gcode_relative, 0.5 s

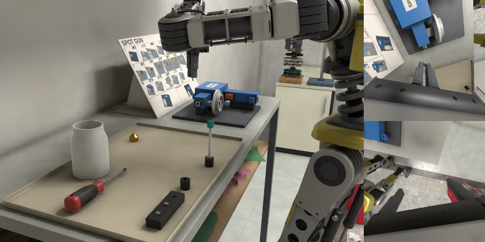R 330 -309 221, 0 0 -100, 71 -71 0, 110. L 447 155 166, -1 1 -100, -97 23 1, 8. Base. Camera -328 1050 391, 64 -70 -31, -74 -68 1

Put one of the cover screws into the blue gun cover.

T2 G91 G1 X52.3 Y-68.8 Z-15.9 A-0.2 B0.3 C-36.6 S5.3
